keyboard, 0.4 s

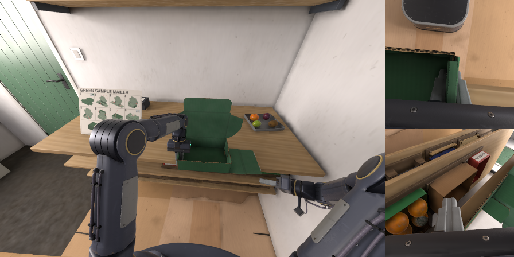R 353 596 347, -65 53 54, -69 -70 -15, 0. L -65 547 423, -2 96 -29, -100 1 9, 9. Base. Camera 1415, 0 61 79, 100 -1 0

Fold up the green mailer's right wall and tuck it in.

R> a12 f3 w17 i3 e2 l2 L> x9
